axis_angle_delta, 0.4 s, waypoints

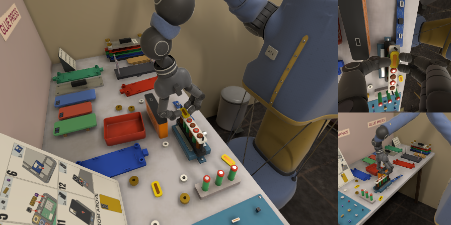R 622 81 96, -31 1 -95, -95 1 31, 15, tips 0 -20 158, 15 18 160, -15 18 160. Camera 842 524 530, -26 -70 -66, -93 37 -2

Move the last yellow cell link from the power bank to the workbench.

position: 0.3 0.0 0.2; rotation: 0.02 1.00 0.00 10.1; gripper: 0.1; thumb: 0.0 0.3 -0.1; index: 0.0 -0.2 -0.1; middle: 0.0 -0.3 -0.1
